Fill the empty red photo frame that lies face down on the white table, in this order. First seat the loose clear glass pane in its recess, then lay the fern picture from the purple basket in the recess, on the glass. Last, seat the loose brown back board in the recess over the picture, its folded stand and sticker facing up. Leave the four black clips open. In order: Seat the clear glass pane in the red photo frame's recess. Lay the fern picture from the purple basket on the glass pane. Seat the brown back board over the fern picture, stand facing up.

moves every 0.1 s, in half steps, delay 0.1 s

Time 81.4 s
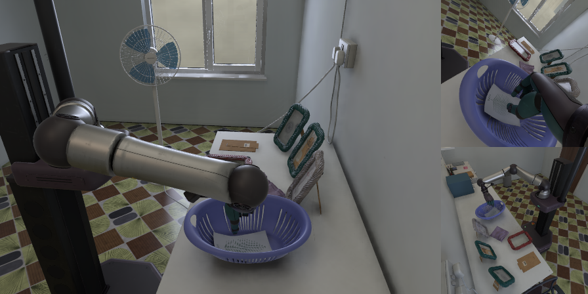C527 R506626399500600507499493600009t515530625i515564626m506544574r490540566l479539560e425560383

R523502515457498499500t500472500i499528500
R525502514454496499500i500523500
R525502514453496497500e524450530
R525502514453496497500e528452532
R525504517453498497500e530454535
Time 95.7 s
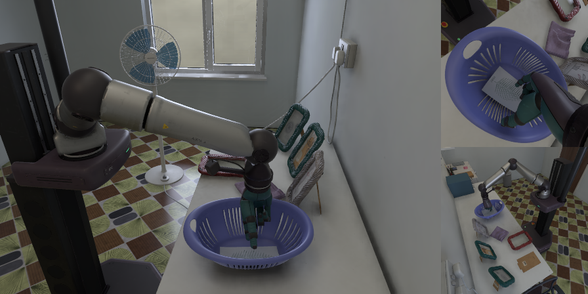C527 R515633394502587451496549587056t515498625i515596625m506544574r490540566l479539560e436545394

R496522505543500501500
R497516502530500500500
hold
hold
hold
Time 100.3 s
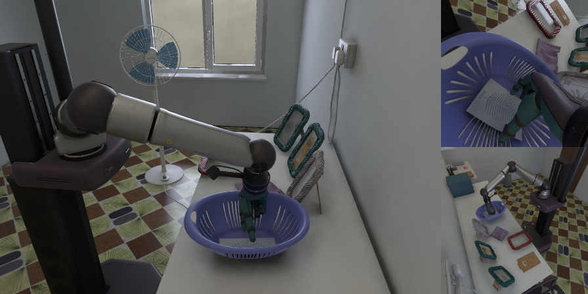C527 R515639409502590457496543590064t511475617i521565625m506544574r490540566l479539560e439545396

R501496482448500496500
R501498482449500495500
R503498483449500495500
R501498482450500496500
R501498482452500498500
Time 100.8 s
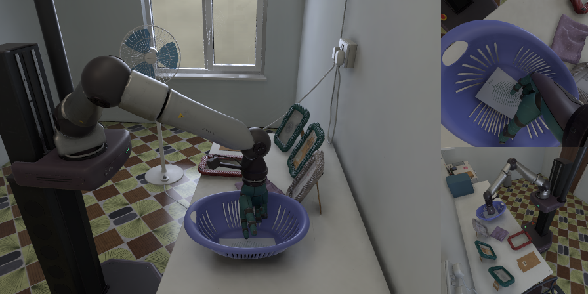C527 R516638404503570429497571570065t511475617i521565625m506544574r490540566l479539560e446536407

R501504484462500498500
R501510487472500498500
R499516488482500499500
R499518488
R499516488494500499500
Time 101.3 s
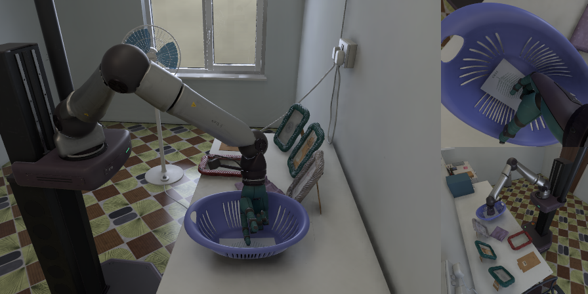C527 R516639400504552415498586552065t511474617i521565625m506544574r490540566l479539560e451535414

R499512488
R498510487e500514490
R499510486
R498508484
R499504486
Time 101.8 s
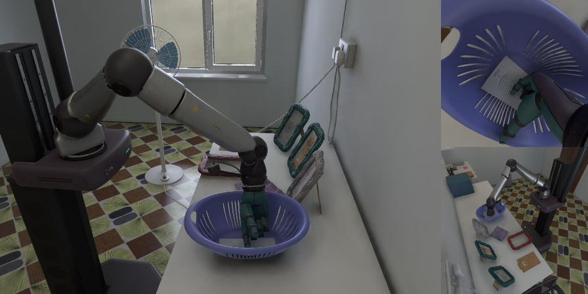C527 R517642398504550414498586550065t511474617i521565625m506544574r490540566l479539560e451537413

R499498488
R499494488
R499490488
R499486486
R499486486
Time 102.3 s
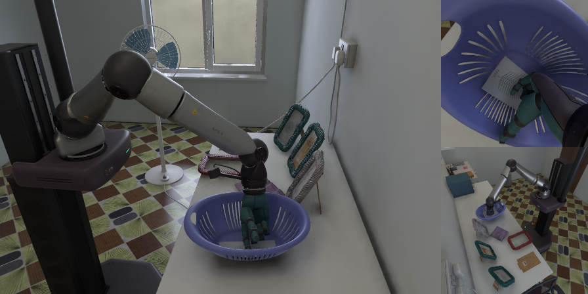C527 R517642395504550414498586550065t511474617i521565625m506544574r490540566l479539560e451537412

R498484484
R498484484
R499484486
R499484486503500500500
R499484486506500501500
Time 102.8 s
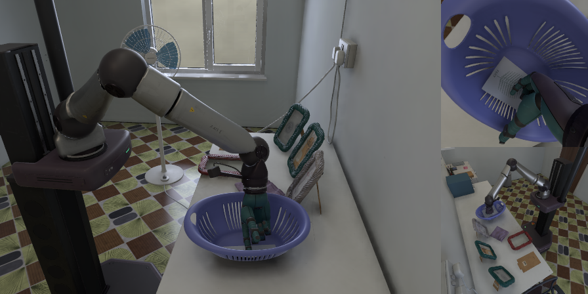C527 R517639392504550414498586550065t511474617i521565625m506544574r490540566l479539560e449536411

R499482486507500500500
R498482484507500500500
R499480486510500500500
R499480486510500500500
R499480486513500501500
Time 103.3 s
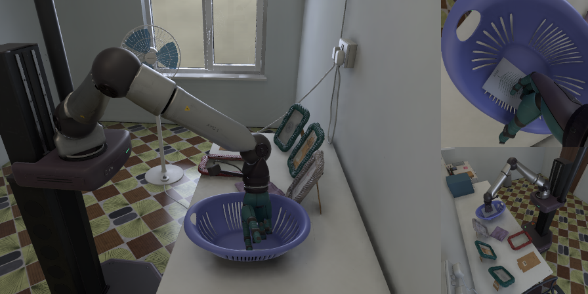C527 R517636389504555417498584555065t511474617i521565625m506544574r490540566l479539560e446535408

R499482486513500501500
R498482484513500501500
R498482484513500501500
R498480487512500499500
R499480486512500499500
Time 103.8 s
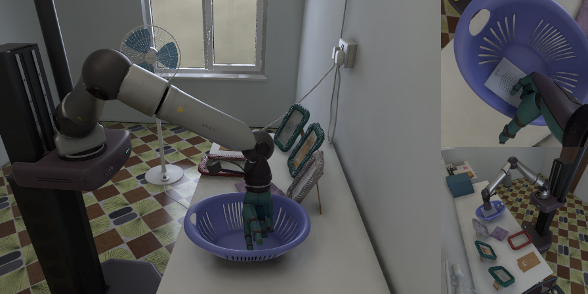C527 R517632386504562422497578562065t511474617i521565625m506544574r490540566l479539560e442536405

R499480488513500501500
R499480486513500501500
R499482486513500501500
R499482486513500501500
R498482484513500501500
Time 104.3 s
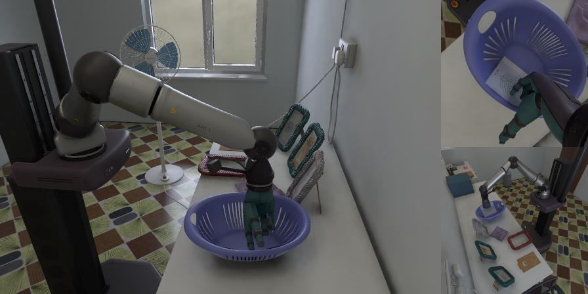C527 R517629384504569428497573569065t511474617i521565625m506544574r490540566l479539560e440536402

R498480487513500501500
R499480486514500499500
R498480487516500501500
R498482484516500501500
R498482487513500501500
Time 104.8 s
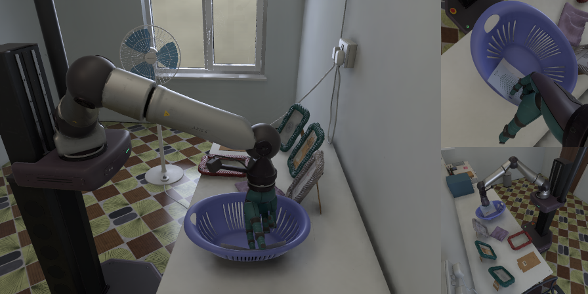C527 R517626381503576435497565576065t511474617i521565625m506544574r490540566l479539560e437538399

R499488491510500500500
R499492496
hold
hold
hold
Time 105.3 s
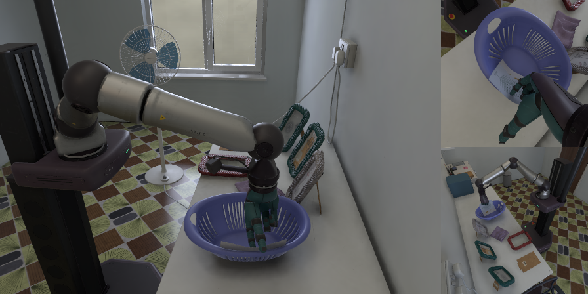C527 R517624380503579439497561579065t511474617i521565625m506544574r490540566l479539560e437539398

Rt501508504
Rt502518507
Rt503518506
Rt504529506
Rt503528504
Rt503527502
